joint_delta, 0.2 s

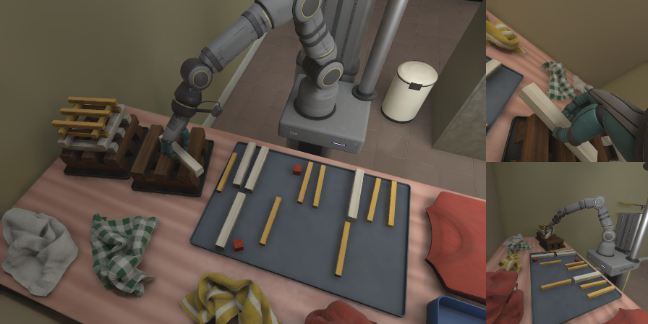R joints 48 19 10 95 11 31 -21, 480 -300 154, 1 0 -100, 90 -43 0, 21, tips 13 22 104, 17 55 105, 3 56 105. Torso joints 536. Base. Camera 904 56 790, -56 -23 -80, -34 94 -3

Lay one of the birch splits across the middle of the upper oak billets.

R617544572445594572261485t501521493i500486495m501495498 B500500500
